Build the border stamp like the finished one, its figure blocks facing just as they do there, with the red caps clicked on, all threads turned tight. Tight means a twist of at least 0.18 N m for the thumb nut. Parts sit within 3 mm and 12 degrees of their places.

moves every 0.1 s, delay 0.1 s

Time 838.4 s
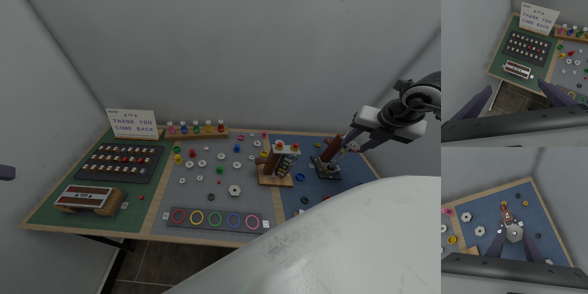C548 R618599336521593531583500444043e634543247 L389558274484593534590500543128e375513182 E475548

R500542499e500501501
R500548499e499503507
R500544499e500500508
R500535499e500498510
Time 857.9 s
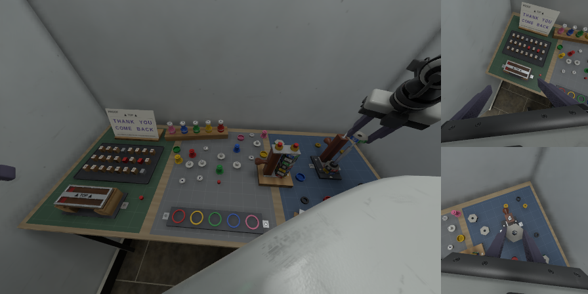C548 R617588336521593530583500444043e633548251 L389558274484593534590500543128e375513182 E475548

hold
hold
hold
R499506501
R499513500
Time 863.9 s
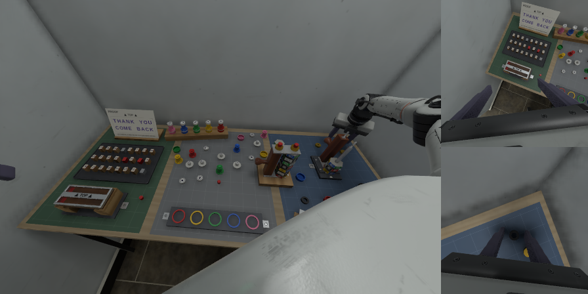C548 R647639378512598517583499444055e611546302 L389558274484593534590500543128e375513182 E475548

R500500500500500500460
R500500500500500500460
R500500500500500500460
R500500500500500500460
R500500500500500500473
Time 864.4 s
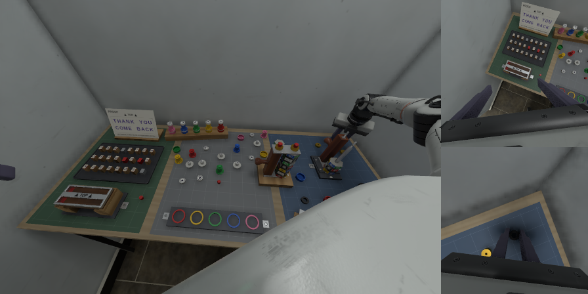C548 R647639378512598517583499444027e611546302 L389558274484593534590500543128e375513182 E475548

hold
R500497500
R500482500500499500500
R500464499500497500500
R497448496500493501500
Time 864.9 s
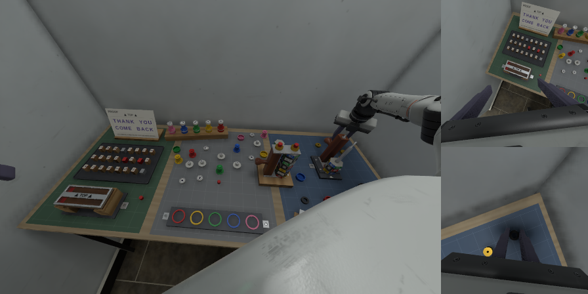C548 R647633378512598517584499445027e613544301 L389558274484593534590500543128e375513182 E475548

R494440492500490501500
R489439484500488501500
R484442477499486500500
R479448469499484500500
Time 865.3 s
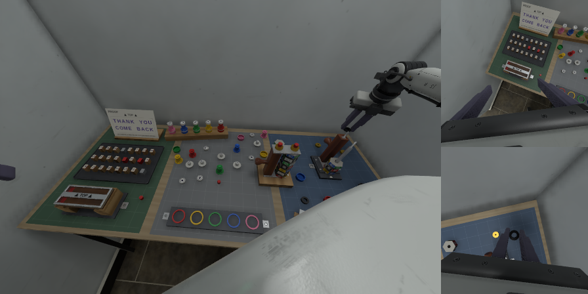C548 R643607373509598520591500459027e623536288 L389558274484593534590500543128e375513182 E475548

R474454463499484501500
R469462457499485501500
R466470453499486501500e510513465
R464481450498488501500
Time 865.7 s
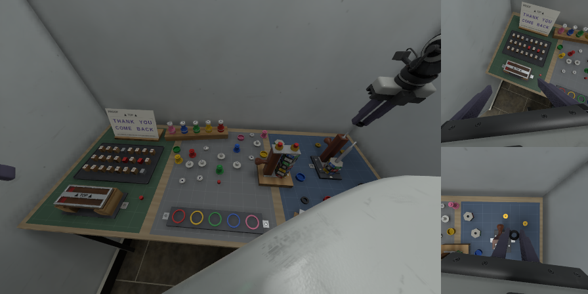C548 R631588356505597522598500481027e631539271 L389558274484593534590500543128e375513183 E475548

R465493452498490501500
R474506463
R483515477
R491513490
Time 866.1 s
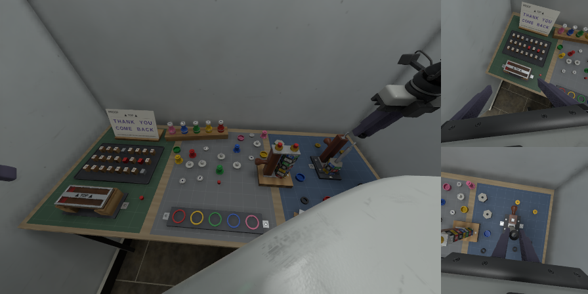C548 R619587339502598522600499492027e634545256 L389559274484593534590500543128e375513183 E475548

R497505497
hold
hold
R499507500
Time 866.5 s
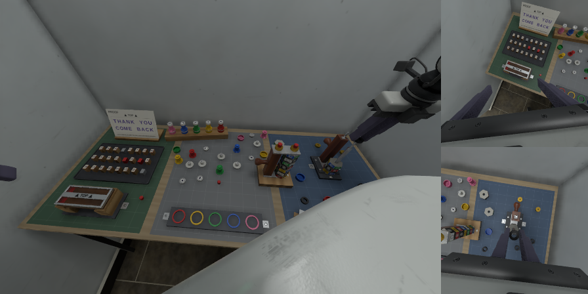C548 R618589337501598521600500492027e634546253 L389559274484593534590500543128e375513182 E475548

R499515500500500499500
R500519500e500504496
R500519500
R499517500
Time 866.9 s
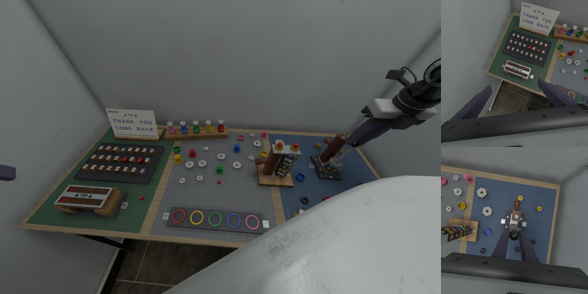C548 R617595337502598520600499492027e634545252 L389558274484593534590500543128e375513182 E475548

R499516499
R500524500
R500535499e499503498
R500539499e499505499
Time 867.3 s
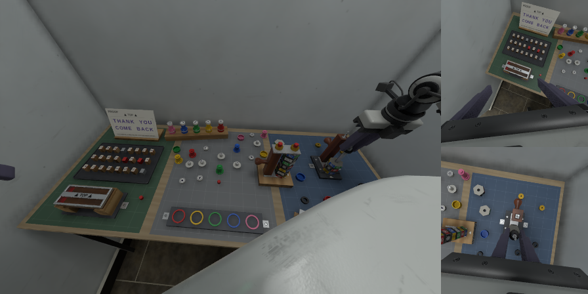C548 R617605337503598521600499492027e634546251 L389558274484593534590500543128e375513183 E475548

R499537499
R499528499
R499517499
hold
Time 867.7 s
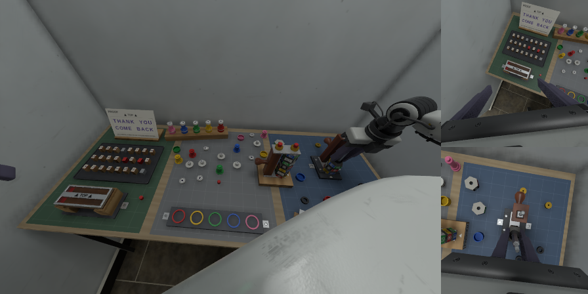C548 R617619337503598521600499492027e634547250 L389558274484593534590500543128e375513182 E475548

R499502499
hold
hold
R499500499499499500512 L500500500500500500460
L500500500500500500460
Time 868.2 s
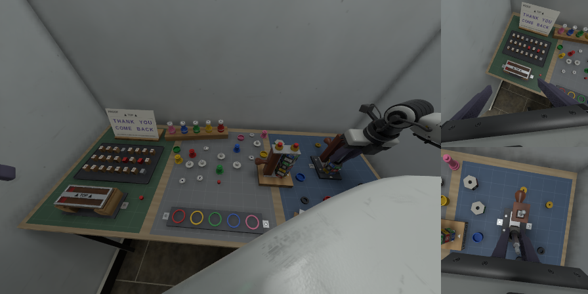C548 R617620337503598521600499493027e634547250 L389558274484593534590500543128e375513183 E475548

L500500500500500500460
L500500500500500500460
L500500500500500500460
L500500500500500500469
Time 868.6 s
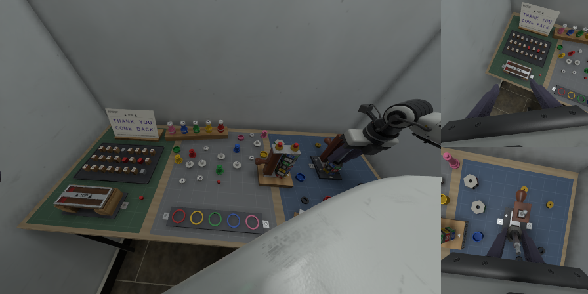C548 R617620337502598520600499493039e634546251 L389558274484593534590500543076e375513183 E475548

hold
hold
R500498492 L506503505500502500500
R498493477 L518508513500505500500
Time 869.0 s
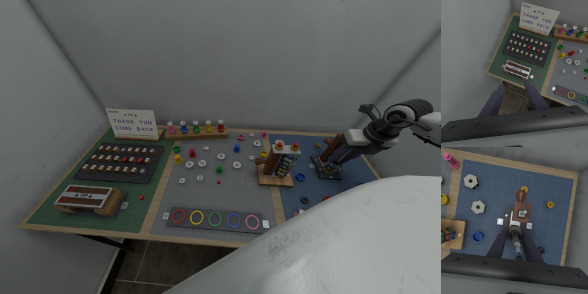C548 R617620336502598520600499493039e634546251 L389559274484593534591500542056e375513182 E475548

R487483472501498500500e498506471 L531514523500513500500
R469470480502494500500e498505483 L541518531500525500500
R457461492503492500500 L546520535500533500500
R452459501503491500500 L546520536501537499500e503494535
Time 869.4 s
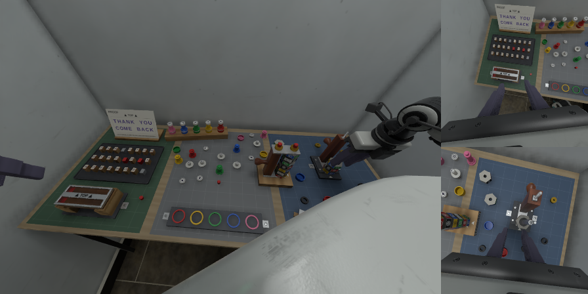C548 R608610327501597523600499499039e633548241 L404565285494593536599501516056e375509192 E475548

R450459506502490501500 L546520535501540499500e505496538
R450459509503489501500 L546519536501540499500
R450460510503488501500 L547518537501537499500
R449461511503488502500 L548519537501533500500
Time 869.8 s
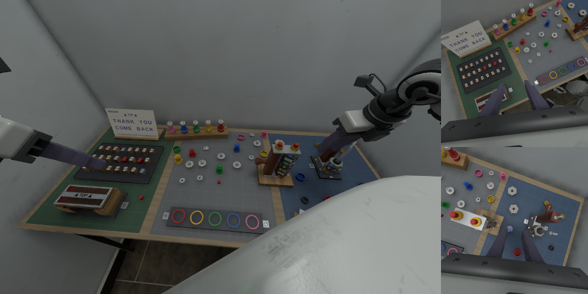C548 R586592329497596528599499514039e634546251 L424574301515593533591500459056e377506210 E475548

R450461512503488502500 L542518532501524500500
R450462513504489502500 L530517523501512499500e513504533
R449462513504490502500 L517512513
R448463513503490502500 L506505505
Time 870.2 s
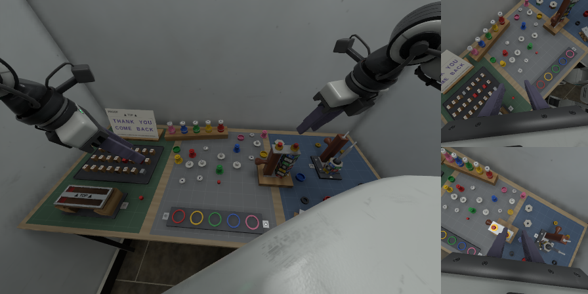C548 R564575334490594532595499531039e630539272 L440582313525593527575499434056e384509230 E475548

R448466514502491501500
R449469515502494501500
R455478513502496501500e471477535
R466491510501498501500
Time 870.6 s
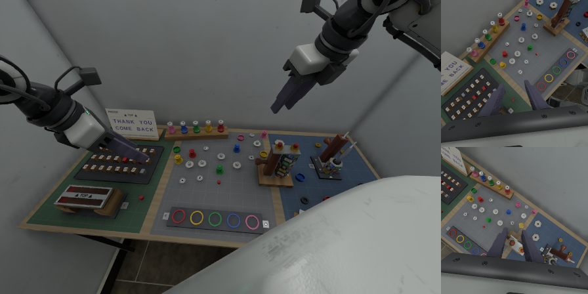C548 R541560341485593534591499542039e618529294 L441583314525593528575500434056e384509232 E475548

R480499506
R492501503
hold
hold
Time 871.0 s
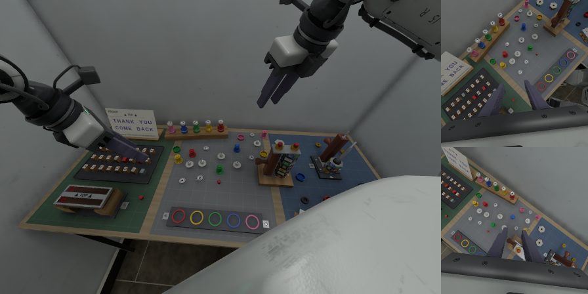C548 R534559343484593534590500543039e611524301 L441582314525593528575500434056e384509232 E475548

hold
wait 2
L501501500
hold
hold
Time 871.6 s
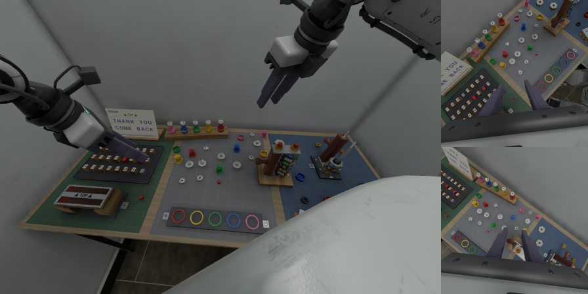C548 R534559343484593534590500543039e612524301 L441582314525593528575500434056e384509232 E475548

hold
B500500499
B500500494
B500500487
L500500500 B500500480
R501501500 B500500474
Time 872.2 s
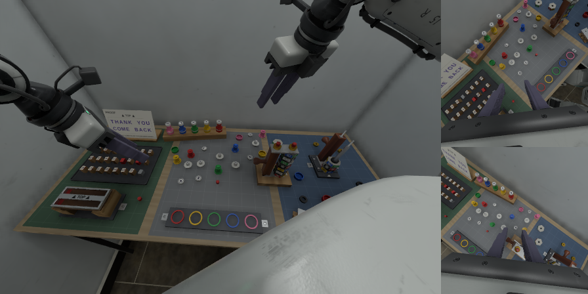C548 R534559343484593534590500543039e612524301 L441582314525593528575500434056e385509232 E475548

B500500467
L501500500 B500500461
B500500455
B500500450
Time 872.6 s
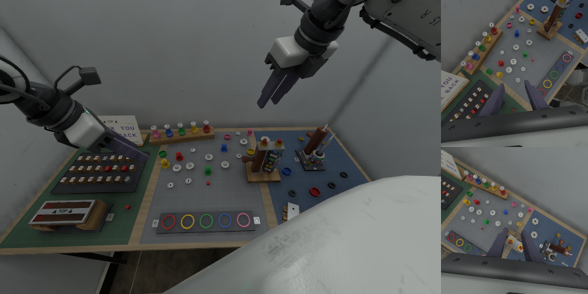C548 R534559343484593534590500543039e612524301 L441583314525593528575500434056e385509232 E475548

R501499499 B500500445
B500500440
B500500435
L501500501500501500500 B500500431
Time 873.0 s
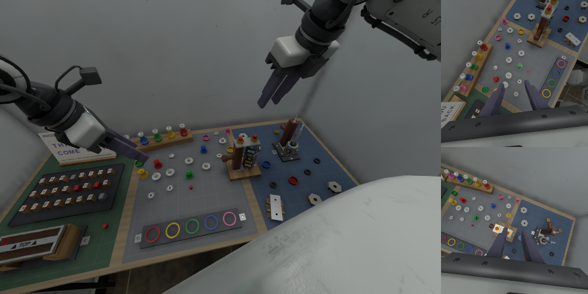C548 R534559343484593534590500543039e612524301 L441583314525593528575500434056e385509232 E475548

B500500428
B500500425
B500500422
R501500500 B500500420
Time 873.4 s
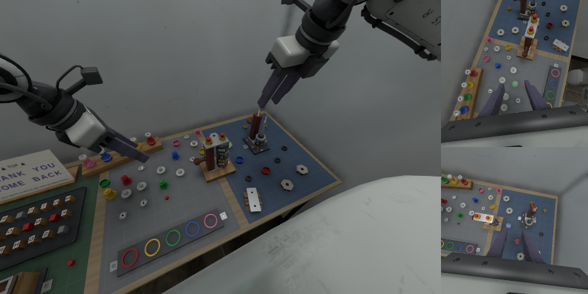C548 R534559343484593534590500543039e612524301 L442583314525593528575499434056e385509233 E475548

B500500419
B500500418
B500500418
B500500418
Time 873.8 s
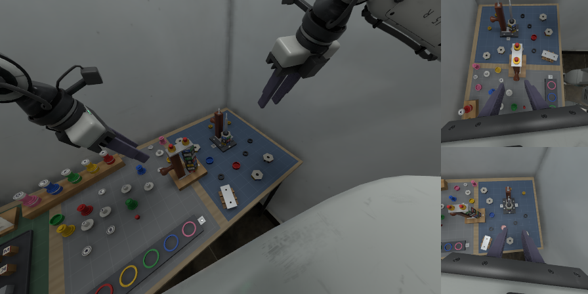C548 R534559343484593534590500543039e612524301 L442583314525593528575499434056e385509233 E475548

B500500418
B500500420
B500500422
B500500425
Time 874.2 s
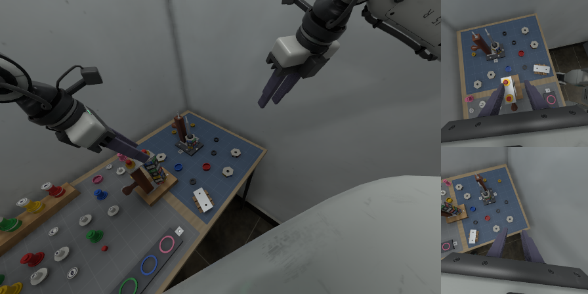C548 R534559343484593534590500543039e612524301 L442583314525593528575499434056e385509233 E475548

B500500427
B500500431
B500500435
R499500500 B500500439
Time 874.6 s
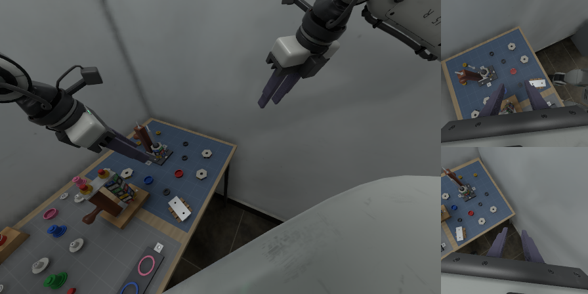C548 R534559343484593534590500543039e612524301 L442583314525593528575499434056e385509233 E475548

B500500444
L499500499 B500500449
B500500454
B500500460
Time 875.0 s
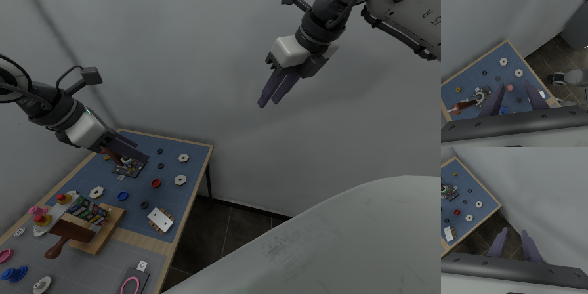C548 R534559343484593534590500543039e612524301 L441583314525593528575500434056e385509232 E475548

B500500467
R499500500 B500500473
B500500479
B500500486
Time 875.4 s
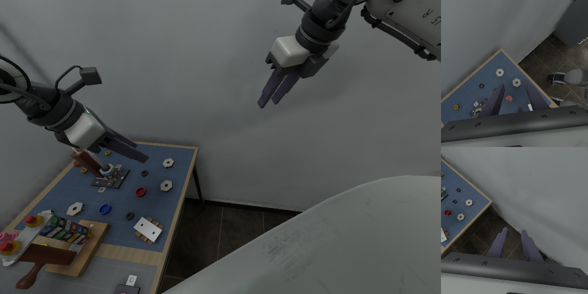C548 R534559343484593534590500543039e612524301 L441583314525593528575500434056e384509232 E475548

R499500500 L499500500500499500500 B500500493
hold
hold
hold
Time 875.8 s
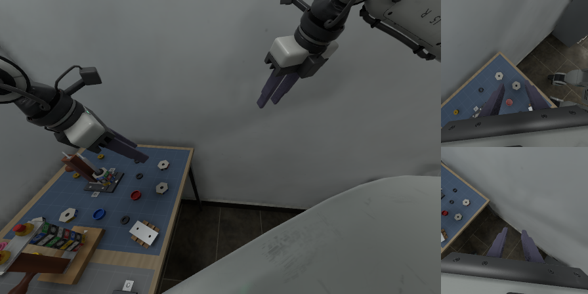C548 R534559343484593534590500543039e612524301 L441583314525593528575500434056e384509232 E475548

hold
L500513500
L500528500
L500542501
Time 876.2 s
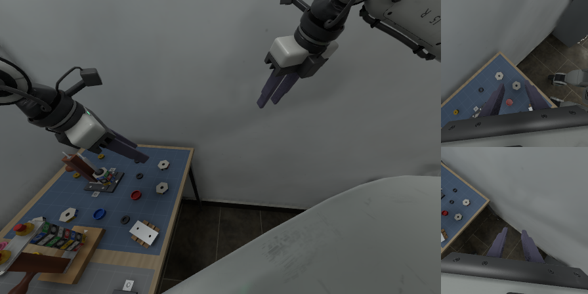C548 R534559343484593534590500543039e612524301 L441585314525593528575500434056e384510233 E475548

L500551501
L499556501e501521512
L499557501
L500555501
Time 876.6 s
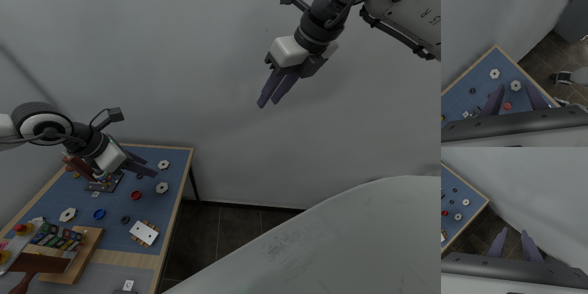C548 R534559343484593534590500543039e612524301 L441606314525593528575499434056e384519237 E475548

L500552500
L499541500
L499529500
L500514500
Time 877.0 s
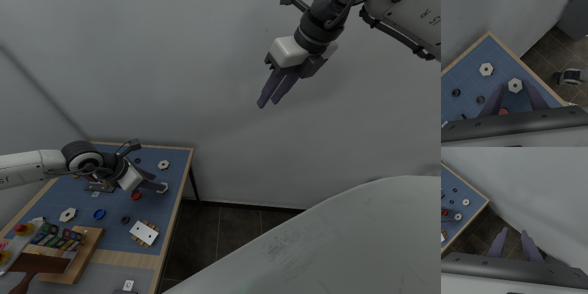C548 R534559343484593534590500543039e612524301 L441629314525593528575499434056e385530242 E475548

L500504500
hold
hold
L501507500
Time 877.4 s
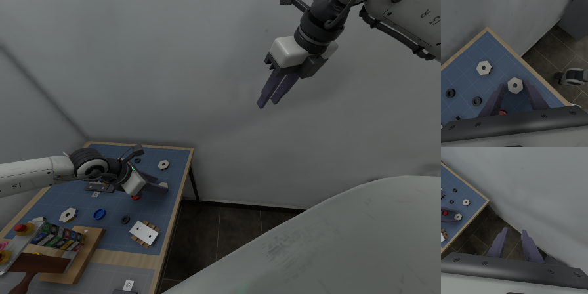C548 R534559343484593534590500543039e612524301 L441633314525593528575500434056e386533243 E475548

L502513500501499501500
L501514500
L501511500500500500500
L500507500
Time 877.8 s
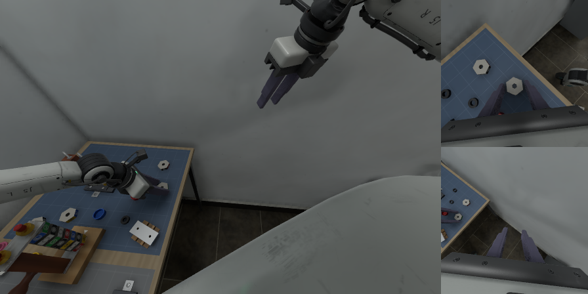C548 R534559343484593534590500543039e612524301 L441638314524593529576501435056e387535244 E475548

hold
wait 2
L500499500500500500460
L500500500500500500460e501497501
L500500500500500500460
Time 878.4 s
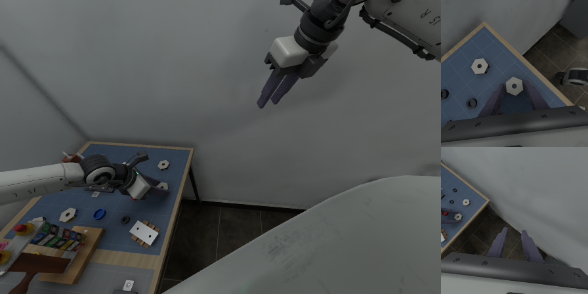C548 R534559343484593534590500543039e612524301 L441639314524593528576500435056e387536244 E475548

hold
L500500500500500500460
L500500500500500500490
L500490500500498500490
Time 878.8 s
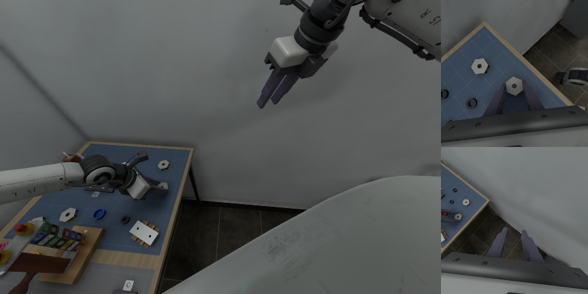C548 R534559343484593534590500543039e612524301 L441639314524593529576500435043e387535245 E475548

L500474501500494500490
L491461502500486500500
L475455503500476500500
L466454504500468500500e493469482
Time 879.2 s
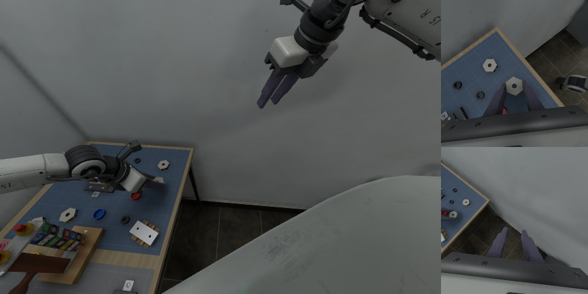C548 R534559343484593534590500543039e612524301 L438626315519593532585501448043e386529242 E475548

L464457505500464500500e497470485
L464462505499463500500e501474490
L465465505499463500500e503478493
L464466506500462500500e505480496
